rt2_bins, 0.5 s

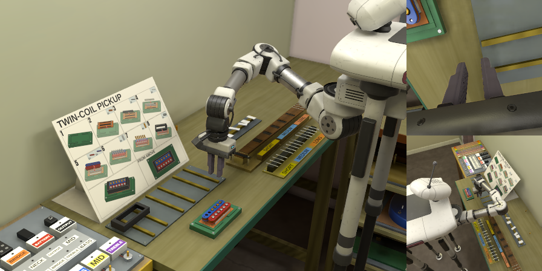R 531 260 82, 0 0 -100, 100 0 0, 20. Base. Camera -175 1440 910, 48 -75 -45, -83 -55 3

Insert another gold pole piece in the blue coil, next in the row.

0 174 44 128 128 128 128 208 128 128 128
